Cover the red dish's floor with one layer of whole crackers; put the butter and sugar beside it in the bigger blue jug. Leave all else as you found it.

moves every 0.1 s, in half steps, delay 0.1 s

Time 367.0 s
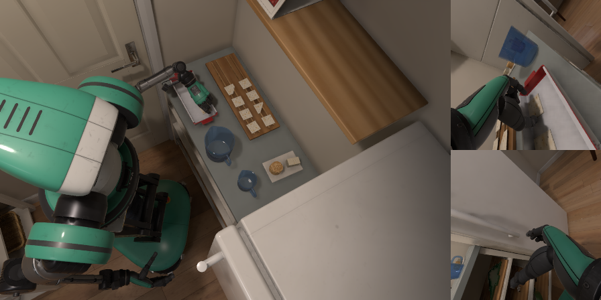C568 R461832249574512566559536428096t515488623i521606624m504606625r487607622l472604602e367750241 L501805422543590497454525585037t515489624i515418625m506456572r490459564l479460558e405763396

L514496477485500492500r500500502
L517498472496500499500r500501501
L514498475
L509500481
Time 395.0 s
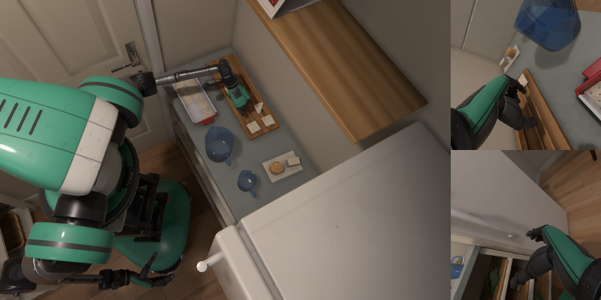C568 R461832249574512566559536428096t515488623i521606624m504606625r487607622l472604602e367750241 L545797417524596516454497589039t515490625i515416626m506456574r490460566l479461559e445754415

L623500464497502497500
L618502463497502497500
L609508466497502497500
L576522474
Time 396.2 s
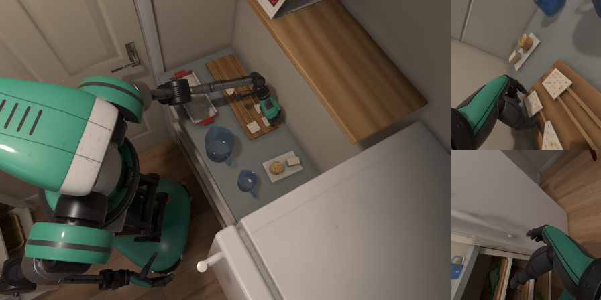C568 R461832249574512566559536428096t515488623i521606624m504606625r487607622l472604602e367750241 L574802408526596513455500589039t515490625i515416626m506456574r490460566l479461559e474747403

L499526498t500496500i500504500
Lt500496500i500505500
L500504500i500505500
Lt500496500i500505500
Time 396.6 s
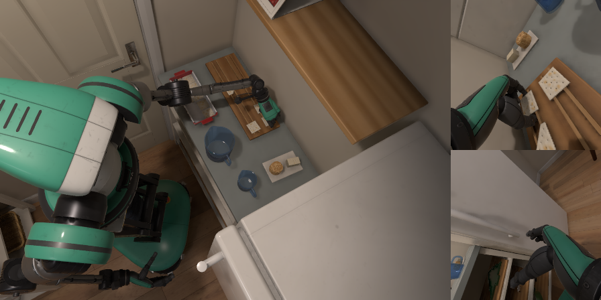C568 R461832249574512566559536428096t515488623i521606624m504606625r487607622l472604602e367750241 L574805408526596514454500589032t515486625i515422626m506456574r490460566l479461559e474747402

Lt500496500i500506500
Lt500499500i500503500
L501500502500500500500t501497499i501504499m500500499r500500499l500499499
L501494502t501496499i501505499m500500498r500499498l500499498
L496476501m500500497
L488458501t500496500r500500498
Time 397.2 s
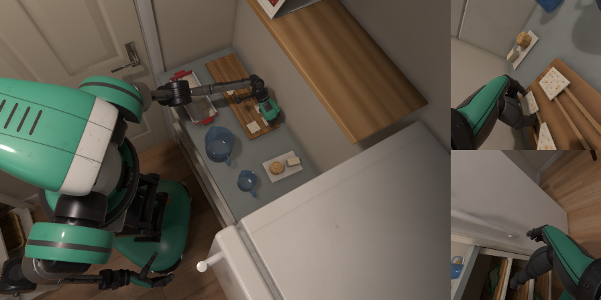C568 R461832249574512566559536428096t515488623i521606624m504606625r487607622l472604602e367750241 L574805408526596514454500589030t515485624i515424625m506456573r490459564l479460558e474747402

L450456506
L409468510500498500500
L377482513e369542545
L367490514498498501500e365534536
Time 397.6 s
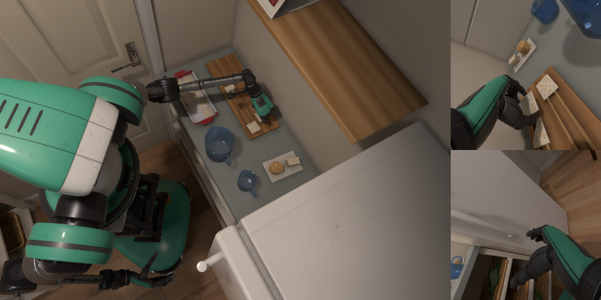C568 R461832249574512566559536428096t515488623i521606624m504606625r487607622l472604602e367750241 L562797409526595515453500588030t515485624i515424625m506456571r490460563l479460557e463751408

L363498515e364522525
L363498515499498502500e365512517
L362498513
L362498513
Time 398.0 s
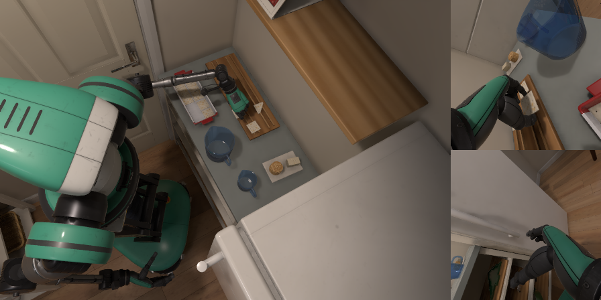C568 R461832249574512566559536428096t515488623i521606624m504606625r487607622l472604602e367750241 L531796412526595514452500588030t515485624i515424625m506456571r490460563l479460557e429757414

L362498513500498500500
L363500515
L362500513499498502500
L369502514
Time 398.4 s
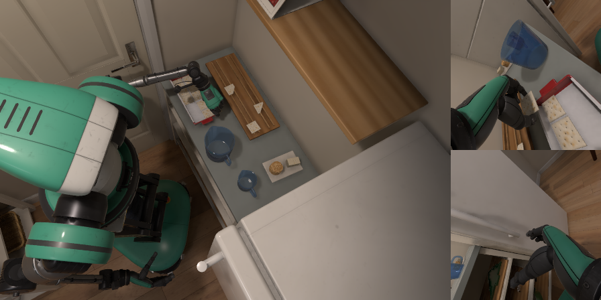C568 R461832249574512566559536428096t515488623i521606624m504606625r487607622l472604602e367750241 L504796415527595515451501587030t515485624i515424625m506456571r490460563l479460557e403755407

L395522512
L428544509501498502500
L462556505
L486552502
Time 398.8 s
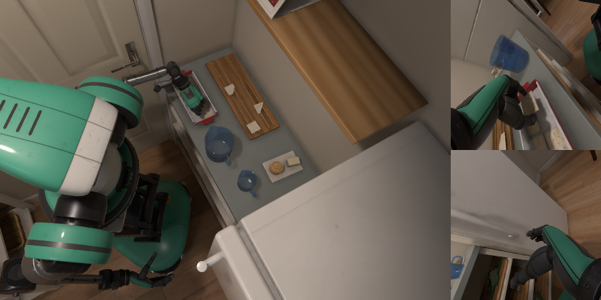C568 R461832249574512566559536428096t515488623i521606624m504606625r487607622l472604602e367750241 L488803416526595515450500587030t515485624i515424625m506456571r490460563l479460557e391753399

L498532501
hold
hold
hold
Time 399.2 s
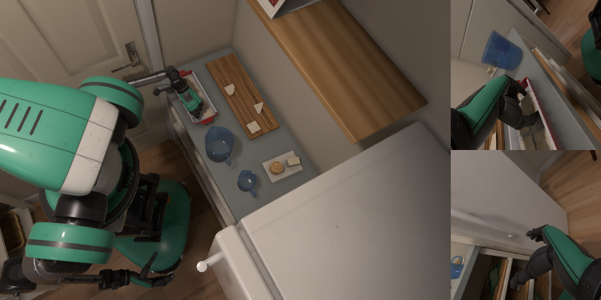C568 R461832249574512566559536428096t515488623i521606624m504606625r487607622l472604602e367750241 L488807416526596515450500587030t515485624i515424625m506456571r490460563l479460557e391754399

hold
hold
L499502498t500498500i500502500
L499504498t501500500i500501500
L499504498t500501500i500499500
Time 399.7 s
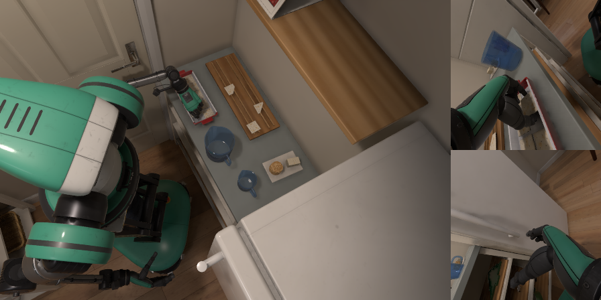C568 R461832249574512566559536428096t515488623i521606624m504606625r487607622l472604602e367750241 L488807416526596515450500587031t515486624i515424625m506456571r490460563l479460557e391754399

L500500500498500499500t500502500i500498500
L502494501485500492500t500502500i500497500
L506488500470500482500t500503500i500497500
L507486496457500475500i500495500m500500501r500500501l500500501
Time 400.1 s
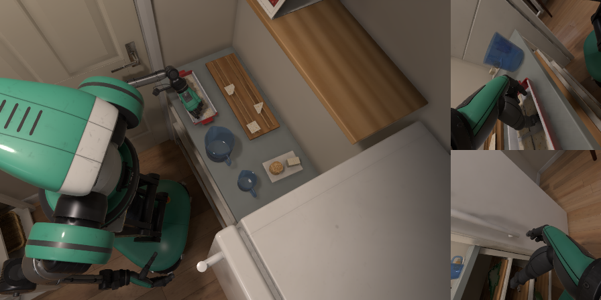C568 R461832249574512566559536428096t515488623i521606624m504606625r487607622l472604602e367750241 L488806416531595506450511586035t515488624i515421625m506456571r490460563l479460557e392755398

L506486492455498474500m500500502r500500502
L510490485467500480500m500500503l500500502
L514494477483500491500r500500502
L515498473
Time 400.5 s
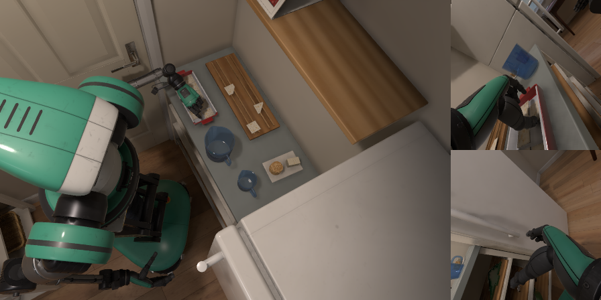C568 R461832249574512566559536428096t515488623i521606624m504606625r487607622l472604602e367750241 L490804413543589485453536581038t515490624i515417625m506456573r490460565l479461559e394758395

L514500475
L509500481
L506498486
L501494496
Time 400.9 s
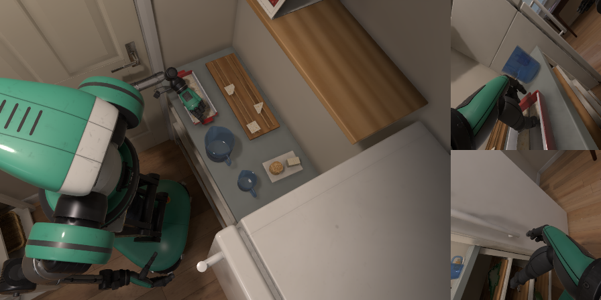C568 R461832249574512566559536428096t515488623i521606624m504606625r487607622l472604602e367750241 L493804408543589484453537580038t516490624i515417625m506456574r490460566l479460559e395759393

L501486502
L507472502502500499500
L520460496502500501500
L555466490508500506500
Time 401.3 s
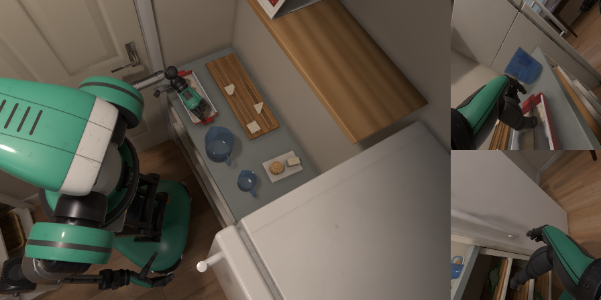C568 R461832249574512566559536428096t515488623i521606624m504606625r487607622l472604602e367750241 L494800408543589485453537580039t515490624i515417625m506456574r490460566l479460559e395759394

L592480486513500509500
L618492482517500509500
L623496480517500509500
L627498477519498509500e608508541
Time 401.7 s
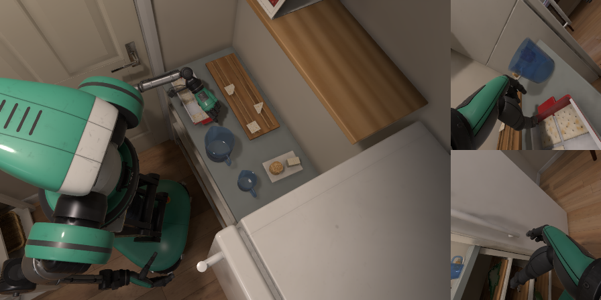C568 R461832249574512566559536428096t515488623i521606624m504606625r487607622l472604602e367750241 L515797405537593494451525584039t515490624i515417625m506456574r490460566l479460559e409760404

L627498477519498509500e616502533
L627498477519498509500e622496527
L625498480520500511500e627488519
L622502481519500509500
